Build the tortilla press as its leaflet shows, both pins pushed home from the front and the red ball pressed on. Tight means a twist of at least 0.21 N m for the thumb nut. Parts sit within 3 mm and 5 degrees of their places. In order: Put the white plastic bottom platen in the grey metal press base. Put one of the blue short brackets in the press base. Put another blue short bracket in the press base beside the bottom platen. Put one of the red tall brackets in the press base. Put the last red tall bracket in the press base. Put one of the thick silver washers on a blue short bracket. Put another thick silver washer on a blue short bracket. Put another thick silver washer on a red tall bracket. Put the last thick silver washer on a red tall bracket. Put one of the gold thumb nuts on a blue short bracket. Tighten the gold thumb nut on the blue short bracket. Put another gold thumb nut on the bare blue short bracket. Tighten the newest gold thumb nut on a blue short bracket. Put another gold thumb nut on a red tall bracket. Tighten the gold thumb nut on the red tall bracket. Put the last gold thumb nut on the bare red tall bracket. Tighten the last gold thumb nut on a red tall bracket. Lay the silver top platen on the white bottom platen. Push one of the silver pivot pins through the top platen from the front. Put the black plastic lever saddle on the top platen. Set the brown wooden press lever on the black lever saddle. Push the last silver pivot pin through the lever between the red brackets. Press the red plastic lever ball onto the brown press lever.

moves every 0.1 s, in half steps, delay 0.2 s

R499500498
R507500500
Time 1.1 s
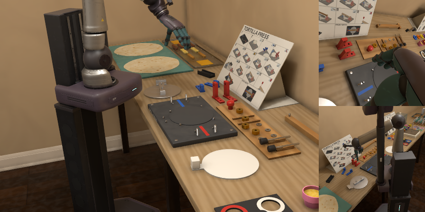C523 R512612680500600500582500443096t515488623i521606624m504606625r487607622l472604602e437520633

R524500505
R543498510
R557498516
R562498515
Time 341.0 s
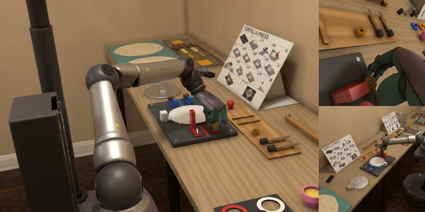C523 R541661576500600500583500445020t515529624i524564625m506564625r490542556l478541551e454596527

R498496497500400500500t501495500i500505500m500505500r500499502l500500501
R497498495500380500500m500503500r500500504l501497503
R498500497500374500500t501498500r500499504l501498504
R498502497502372499500
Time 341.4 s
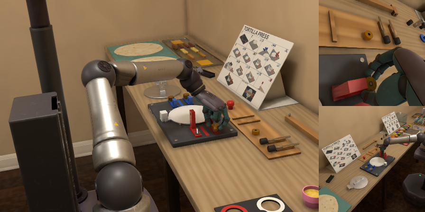C523 R541661576499600500595501468028t514525624i524568625m506569625r490542557l478541552e451590523

R501502497502382499500t500501500r500498504l500500502
R498498497502394499500l500500502
R497496499502408499500t500502500m501499500r500500504l500500504
R497494499503426501500t500506500i500496500m501495500
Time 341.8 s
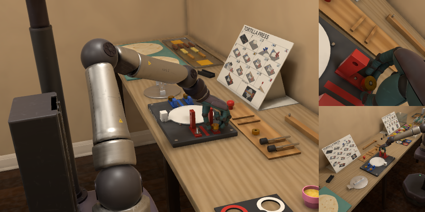C523 R541662576499600499592501540032t515523624i524570625m506570625r490541562l479539556e460571507

R499494498503446501500m500495500
Rt500505500i500496500m500495500
R499496498502492499500t500500499i500496500m500496500
R499498498502520499500t500508498i499497500m500496499
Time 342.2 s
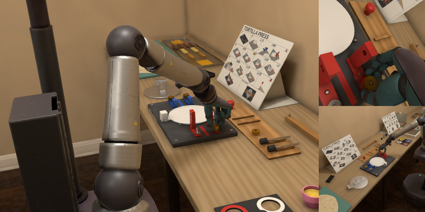C523 R541661576499600499563501577024t515527625i524567625m507566625r490540566l478539560e479563494

R499500498500548500500t502522493i498492498m499491496r500500497l501500498
R498500497500570500500t503533487i498487495m499486493
R499498498500588500500t504531488l501500497e369562586
R499498498499606498500t504528489r499500497l501500497
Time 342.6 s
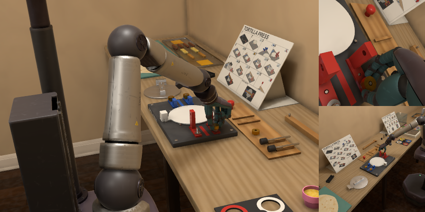C523 R541661576499600500568501573020t514529624i524564625m506564625r490541565l479539559e477563496

R500496500499618498500t504526490i498488496m500488495
R500496500499624498500t504525491i498489497m500489496r500500497l500500498
R500496500499626498500t504523492i498490497r500501497l500500498
R500496500499626498500t504521493i498491497m499491496r500500498
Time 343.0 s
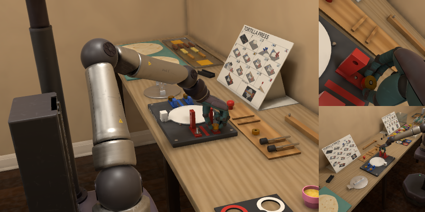C523 R541661576498600500597502525018t514530624i525564625m506563625r490540561l479539556e455576511

R499496498499604498500t502510498i499496499m500495498r500500499
R501496497499566498500t500499500i500500499m500500499r500500502l500500501
R501496497500506500500t500498500i500502500m500502500r500500502
R501498497500446500500t501496500i500504500m500504500
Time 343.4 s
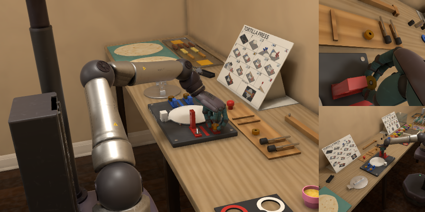C523 R541661576499600500589501455019t514530624i524564625m506564625r490540559l479539554e452594525

R498498497500402500500t501497500i500504500m500504500
R498498497500382500500t501497500i500502500
R498498497500376500500r500500501l501500501
R498500497500376500500r500500502l500500502
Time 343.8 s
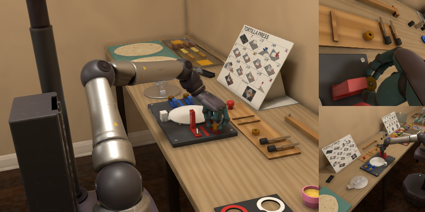C523 R541661576499600500598501478028t514526624i525569625m506569625r490540561l479539555e451585519

R500500496502382499500i499501500
R499500498502394499500r500500502l500500502
R499498498503406498500t501502500i499499501m500498500r500500504l500500503
R499494498503426498500t501505500i500497501m500495500
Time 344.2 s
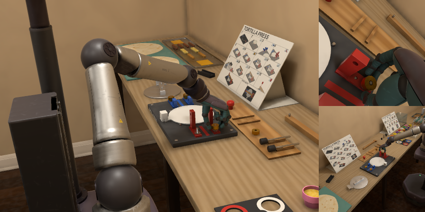C523 R541662576498600499591502541030t514524624i524569625m506569625r490540562l478539557e460571507

R499494498503448501500i500496500
R499492498503474501500t500504500i500494500m500495500
R499496498503494501500t501506499i500497499m500499499r500500499
R499498498500524500500t501516495i499493498m500494497r500500497l501500498
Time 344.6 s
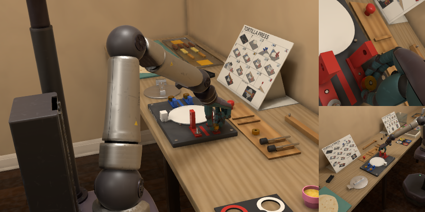C523 R541661576500600499563501578024t515527624i524567626m506565625r490540566l478539559e479563494

R499500498500552500500t502523492i498491497m500492496
R497498499500572500500t502521493r500500497l501501497
R500498500500590500500t503522492i498489496m499491496r500500497e366564588
R500496500499606498500t504525491i499488496m499490496l501500498
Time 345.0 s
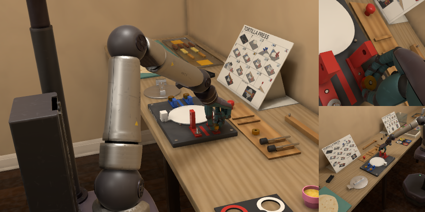C523 R541662576499600500569501573019t514529624i524564625m506563624r490540564l479539558e476563496

R500496500499620498500t504525490i499487496r500500497l500500498
R500494500498626497500i498488496l500500498
R500496500499626498500t505524491i498489496r500500497l500500498
R502496499499624498500
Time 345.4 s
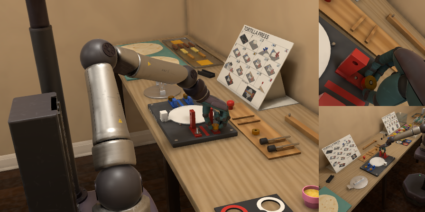C523 R541662576498600500597502523018t514530624i524564625m505563624r490540561l479540555e455576511

R501496497499596498500t505522492m500491496r500501498l500501498
R501496497499558498500
hold
Rt504521493i498490497m500492497r499501499l500501499
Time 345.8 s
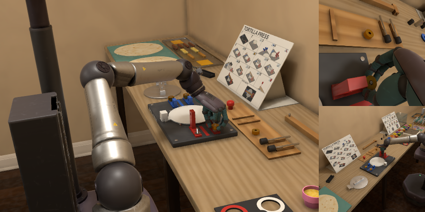C523 R541662576499600501589501455018t514530624i524564625m505563624r491540558l479540553e452594525

hold
Rt504519493i499491497m500493497
R501496497500504500500t502509498i500496499m500497499
R501496497500508500500t500499500i501500500m500501500r501500501l500499500
